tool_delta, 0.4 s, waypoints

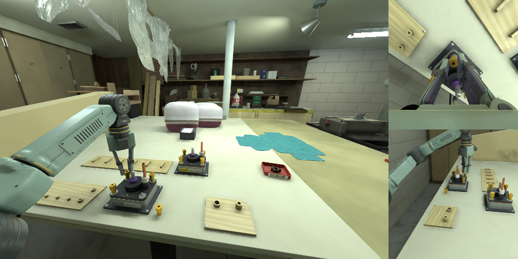R -263 287 438, 0 100 0, 81 0 59, 17. Base. Camera 378, 0 28 96, 100 0 0

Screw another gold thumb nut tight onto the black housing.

R500500501500500562491 B500500500
